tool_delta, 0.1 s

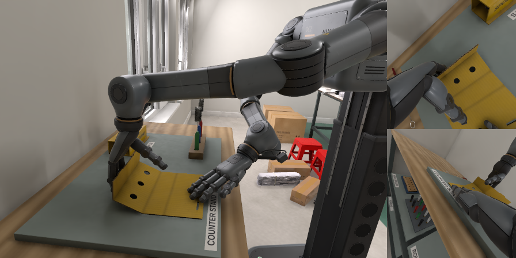R 104 402 573, -15 97 -19, -84 -23 -49, 28, tips 58 103 74, 33 142 97, 6 153 102, -22 145 97. L -118 318 556, 55 83 -5, 83 -56 -9, 96, tips 17 13 122, 30 -114 120, 6 -107 124, -19 -115 118. Base. Camera 390, 1 32 95, 100 -4 0

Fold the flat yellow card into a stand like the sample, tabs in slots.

R499496512508501499485t500500500i500499501m499482516r501495505 L498516506489500500500t500500500i500500500m500500500r500500500 B500500500
